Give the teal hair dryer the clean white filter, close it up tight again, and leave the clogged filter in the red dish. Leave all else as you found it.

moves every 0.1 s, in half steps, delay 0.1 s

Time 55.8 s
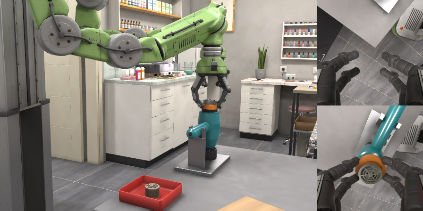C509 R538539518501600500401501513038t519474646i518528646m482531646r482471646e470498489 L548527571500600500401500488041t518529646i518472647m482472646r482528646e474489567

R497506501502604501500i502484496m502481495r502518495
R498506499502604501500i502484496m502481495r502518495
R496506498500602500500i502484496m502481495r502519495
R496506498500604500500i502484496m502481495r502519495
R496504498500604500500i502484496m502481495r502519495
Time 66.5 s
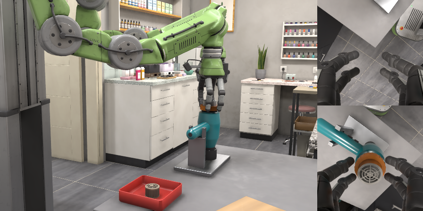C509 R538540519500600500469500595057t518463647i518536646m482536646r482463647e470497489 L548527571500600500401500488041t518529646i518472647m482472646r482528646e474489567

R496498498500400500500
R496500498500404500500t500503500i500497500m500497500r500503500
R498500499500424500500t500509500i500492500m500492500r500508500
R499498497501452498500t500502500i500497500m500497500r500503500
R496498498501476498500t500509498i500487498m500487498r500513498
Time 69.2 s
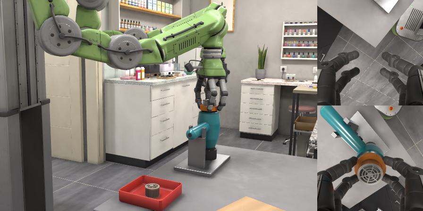C509 R538540518500600500481500598043t519471646i518530646m482527646r482473646e470499489 L548527571500600500401500488041t518529646i518472647m482472646r482528646e474489567

R496496498500594500500i501470489m501475491r501524491
R498498499501594498500e506504501
R498498499501590498500
R496496498500576500500
R496496498500562500500
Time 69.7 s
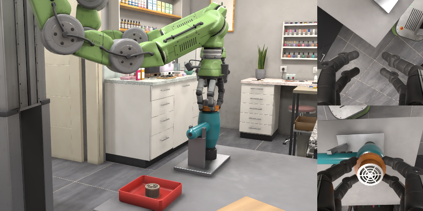C509 R538541518500600500562500579043t519471646i518530646m482527646r482473646e471502489 L548527571500600500401500488041t518529646i518472647m482472646r482528646e474489567

R498496499500548500500
R498496499500538500500
R496496498501534498500
R496496498501532498500
R496496498500532500500
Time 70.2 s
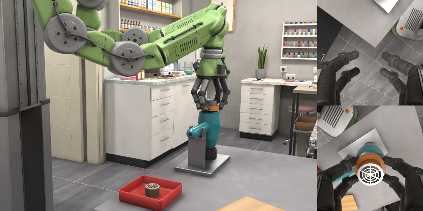C509 R538541518500600500588500548043t519471646i518530646m482527646r482473646e471504489 L548527571500600500401500488041t518529646i518472647m482472646r482528646e474489567

R496496498500534500500
R498496499500534500500
R497496501500532500500i501471490m501474491r501524492
R496496500501520498500
R496496500501510498500
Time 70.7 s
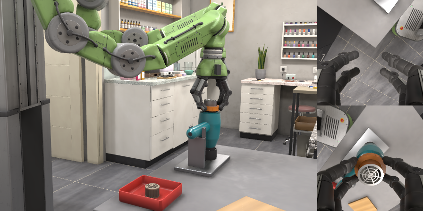C509 R538541518499600500597501523043t519471646i518529646m482528646r482473646e472504490 L548527571500600500401500488041t518529646i518472647m482472646r482528646e474489567

R496498498500498500500
hold
hold
hold
Ri501471490m501474491r501524492
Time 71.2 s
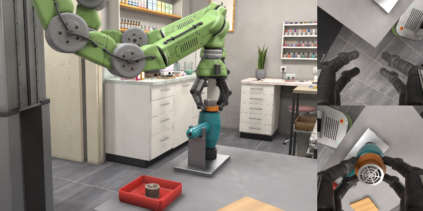C509 R538540518499600500597501523044t519470646i518530646m482529646r482472646e472504489 L548527571500600500401500488041t518529646i518472647m482472646r482528646e474489567

Rt500512497i501482495m501484496r501515496
R498496499t500502500i500497500m500497500r500503500
Rt500499500i500501500m500501500r500499500
R496496500t500499500i500501500m500501500r500499500
Rt500499500i500502500m500501500r500499500
Rt500498500i500502500m500502500r500498500
R498492499t500493500i500507500m500508500r500491500
R499480497t500493500m500508500r500489500
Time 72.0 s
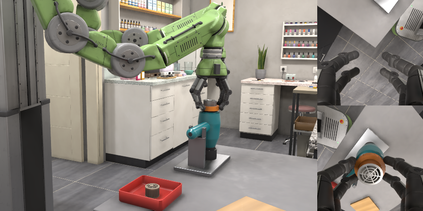C509 R538540518499600500598500522053t519465647i518534647m482533646r482467646e472504490 L548527571500600500401500488041t518529646i518472647m482472646r482528646e474489567

R496464498t500496500
R496448498r500497500
R486444493
R459458479r500501500
R432478466
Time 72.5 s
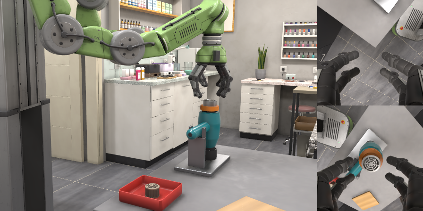C509 R537529518500600500598500522061t519461647i518539647m482538646r482460646e471495489 L548527571500600500401500488041t518529646i518472647m482472646r482528646e474489567

R415492460
R410502457
R410512457
R413520459
R417524460
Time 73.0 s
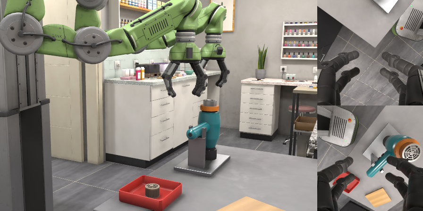C509 R512529506501600501598499522061t519461647i518539647m482539646r482461646e445495478 L548527571500600500401500488041t518529646i518472647m482472646r482528646e475489567

R426524465
R445520472
R466514483
R484508492
hold
